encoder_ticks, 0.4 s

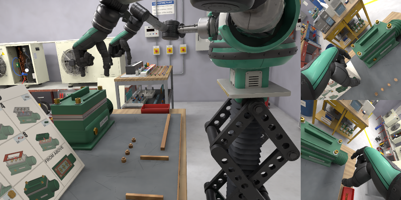R joints 90 33 -77 109 55 -98 80, 488 -55 292, -1 -1 -100, 98 -18 -1, 48, tips 15 4 124, 15 89 126, 6 44 74, -10 40 66, -22 39 59. L joints 111 68 -101 116 76 -65 42, 490 224 290, -1 0 -100, -98 18 1, 47, tips 15 -4 124, 15 -89 126, 6 -43 74, -10 -40 66, -21 -39 60. Torso joints 359. Base. Camera 213 852 374, 16 -95 -27, -99 -15 -6
3072,2420,1167,3288,2679,936,2961,48,15,4,124,15,89,126,6,44,74,-10,40,66,-22,39,59,3309,2820,903,3370,2912,1313,2528,47,15,-4,124,15,-89,126,6,-43,74,-10,-40,66,-21,-39,60,359,0,0,2048

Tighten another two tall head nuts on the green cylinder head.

done
